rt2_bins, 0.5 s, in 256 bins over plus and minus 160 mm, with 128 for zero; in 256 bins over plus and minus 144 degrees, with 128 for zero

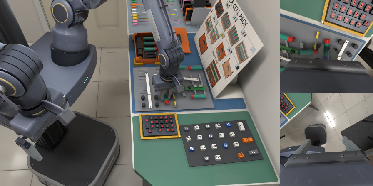R 327 -263 277, 0 0 -100, 0 -100 0, 110. L 494 154 31, 0 0 -100, -78 -62 0, 17. Base. Camera 629 -432 777, -25 58 -77, 92 40 1

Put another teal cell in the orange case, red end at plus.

0 128 128 128 128 128 128 0 90 186 150 128 128 150 255 128 128 128
